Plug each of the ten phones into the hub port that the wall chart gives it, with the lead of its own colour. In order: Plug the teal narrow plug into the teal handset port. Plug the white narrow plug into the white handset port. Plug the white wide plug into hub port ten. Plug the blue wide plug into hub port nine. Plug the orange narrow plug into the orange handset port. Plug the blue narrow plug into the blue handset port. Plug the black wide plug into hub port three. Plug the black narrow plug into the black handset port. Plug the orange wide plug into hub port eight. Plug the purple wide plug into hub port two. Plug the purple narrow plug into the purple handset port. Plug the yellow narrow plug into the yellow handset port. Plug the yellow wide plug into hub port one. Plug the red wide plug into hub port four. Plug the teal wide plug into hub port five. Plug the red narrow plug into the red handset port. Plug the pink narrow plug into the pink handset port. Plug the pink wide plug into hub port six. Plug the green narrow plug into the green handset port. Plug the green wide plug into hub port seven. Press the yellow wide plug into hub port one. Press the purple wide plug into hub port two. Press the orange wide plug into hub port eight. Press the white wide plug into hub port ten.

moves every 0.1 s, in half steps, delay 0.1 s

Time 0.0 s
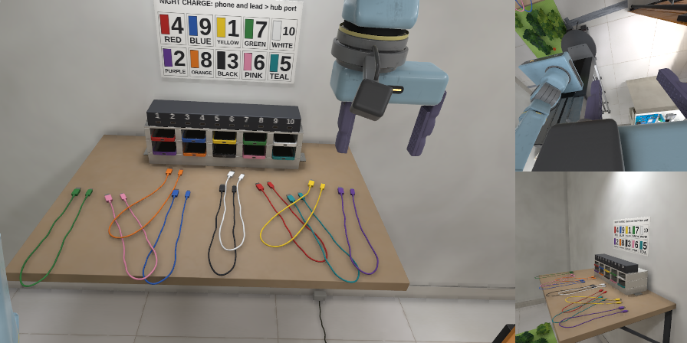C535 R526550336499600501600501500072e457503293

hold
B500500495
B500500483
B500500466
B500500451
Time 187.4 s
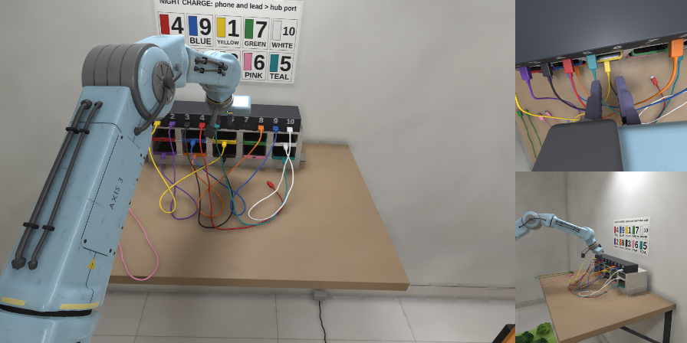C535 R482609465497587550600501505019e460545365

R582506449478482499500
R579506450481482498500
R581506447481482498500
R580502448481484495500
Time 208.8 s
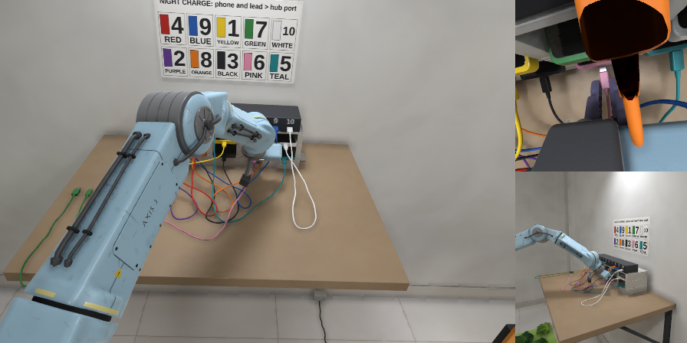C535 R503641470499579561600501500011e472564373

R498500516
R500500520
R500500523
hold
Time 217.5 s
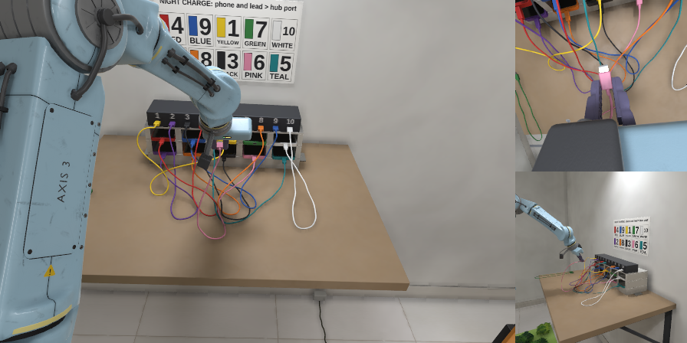C535 R482608434497586551600502503015e452523345

R505520608
R499522603
R496524593
R496524580
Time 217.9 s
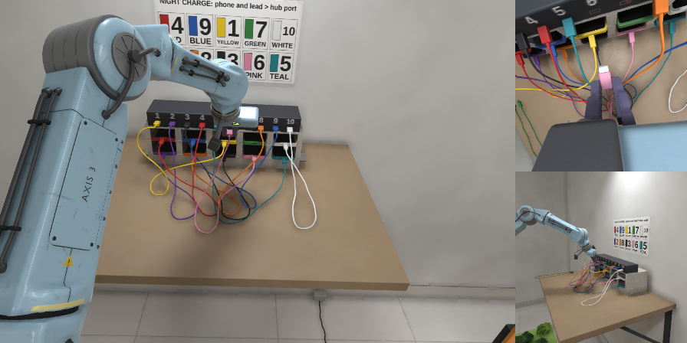C535 R485611456499587550600501499015e453540362

R497522553
R499520527
R500512510
hold
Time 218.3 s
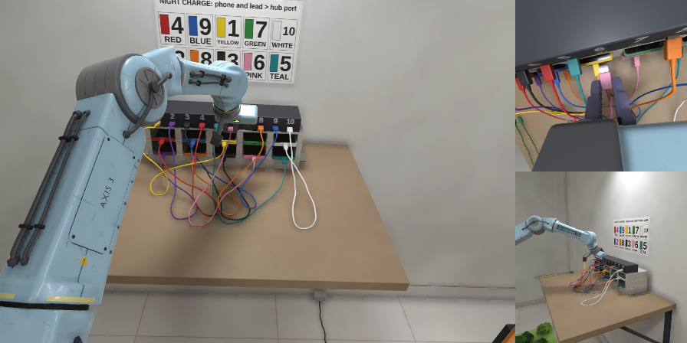C535 R485615468499587550600502499015e454552370

hold
hold
hold
R501500511
R503500520503500500500
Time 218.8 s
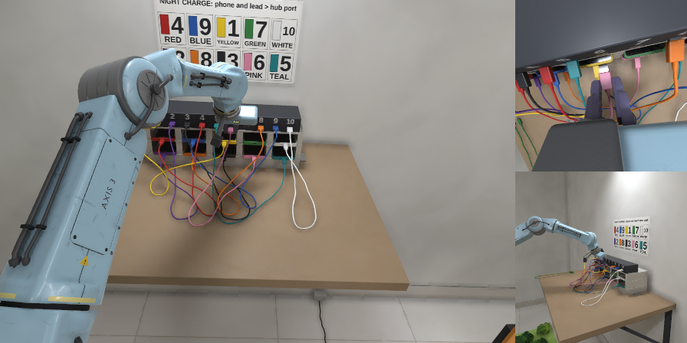C535 R485616469499586551600502499015e455553370

R503502520
R501500516
R501500516
R500500520
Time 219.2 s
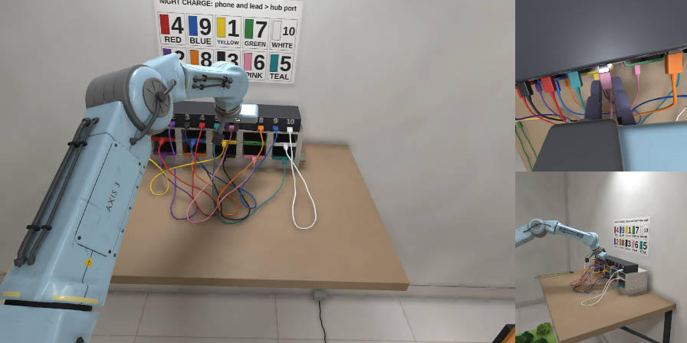C535 R486616472499586551600501499015e456557372

R500500526
R499500527
R500500520
hold
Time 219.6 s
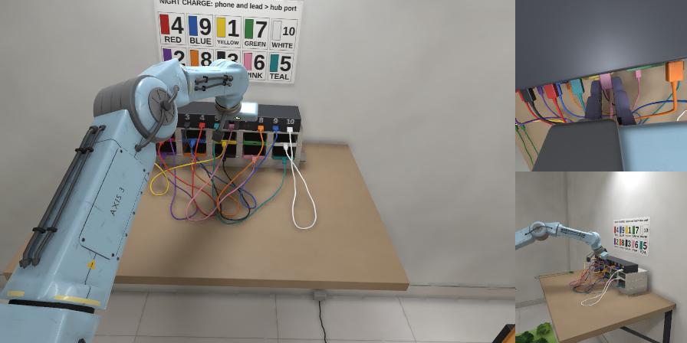C535 R486616474499587550600502499015e457561374

hold
R501500511
R502498501506498499510
R500498500504498498508
